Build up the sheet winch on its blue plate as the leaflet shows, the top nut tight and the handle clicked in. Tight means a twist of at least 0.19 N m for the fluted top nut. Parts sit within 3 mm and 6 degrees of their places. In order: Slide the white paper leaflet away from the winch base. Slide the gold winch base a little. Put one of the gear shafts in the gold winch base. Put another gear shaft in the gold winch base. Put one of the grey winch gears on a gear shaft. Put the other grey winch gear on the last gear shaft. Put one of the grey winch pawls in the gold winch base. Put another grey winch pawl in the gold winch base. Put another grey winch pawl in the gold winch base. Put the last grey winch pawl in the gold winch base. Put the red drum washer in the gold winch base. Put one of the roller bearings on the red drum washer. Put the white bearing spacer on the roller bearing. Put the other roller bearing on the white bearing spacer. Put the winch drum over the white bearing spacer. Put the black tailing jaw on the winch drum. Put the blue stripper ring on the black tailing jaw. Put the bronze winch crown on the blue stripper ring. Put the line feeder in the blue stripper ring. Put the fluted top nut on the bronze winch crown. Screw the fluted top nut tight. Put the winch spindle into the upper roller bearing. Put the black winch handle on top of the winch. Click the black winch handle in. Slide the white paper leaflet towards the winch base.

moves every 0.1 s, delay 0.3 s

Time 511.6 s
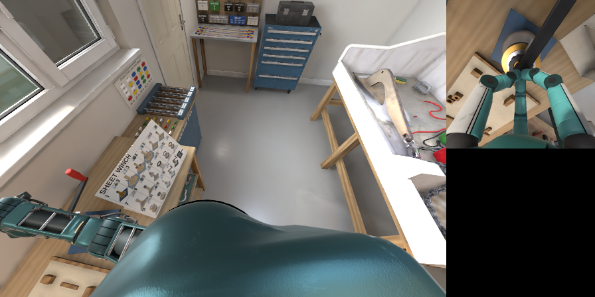C556 R342656272494600504600506508000t500494653i507504652m492504652e425615258

Rt500535471
hold
hold
R501515500
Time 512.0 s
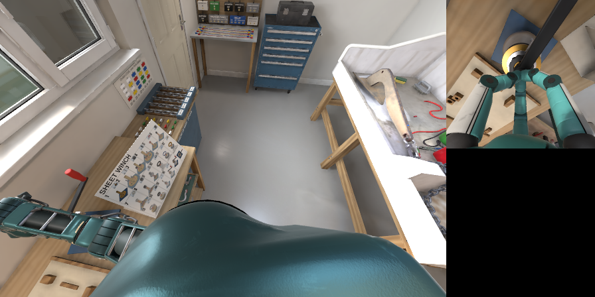C556 R341657272493600504600506508000t500495651i506503651m494503651e425615258

R501516500
R501518500
R501520500
R501521500
hold
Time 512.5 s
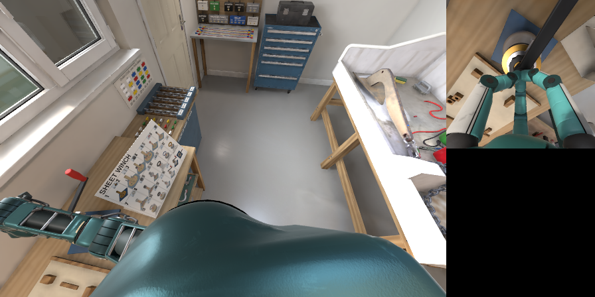C556 R341657272493600504599507508000t500495651i506503651m494503651e425615258

hold
R501514500t500530476i463479463m535480464
R501506500t500507492i485492487m513492487
R500496500t500478500i516509500m484509500
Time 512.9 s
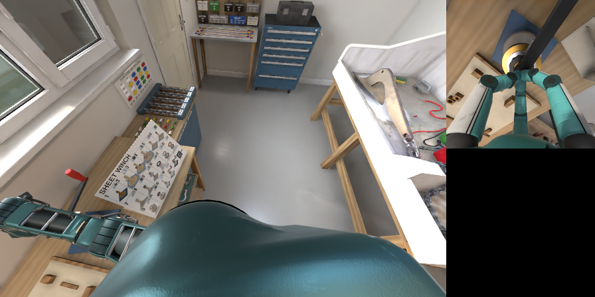C556 R341657272493600504599507508000t500495651i506503651m494503651e425615258

R500485500t500469502i528516502m472516502
R500475500t500471503
R502473500
R502478500
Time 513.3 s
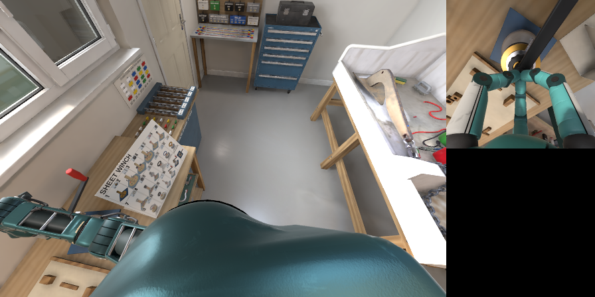C556 R343655271495600504600504508025t500477652i517510651m483510650e427614258

R500484500
R499493500
R499497500
hold
